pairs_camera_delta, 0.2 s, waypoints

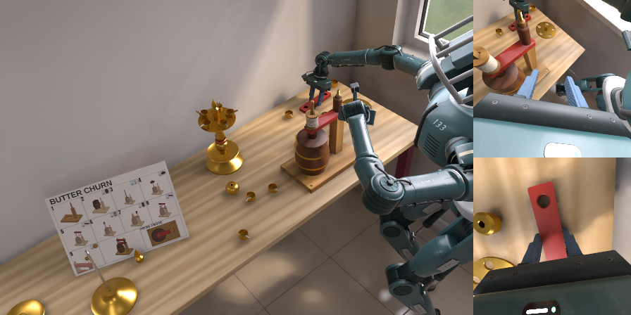R 367 -264 2145, -8 82 57, -64 -48 60, 40. L 414 -134 1553, 31 0 95, 93 18 -31, 52. Base. Camera 2141, -11 -71 -70

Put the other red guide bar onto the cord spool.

R: position x=-5 y=-30 z=-29 rotation rx=-0.3 ry=-0.2 rz=+0.1 grip=-39 | L: position x=-1 y=+0 z=-1 rotation rx=-0.1 ry=-0.2 rz=+0.0 | base forward=+0 left=+0 turn_left=+0.0
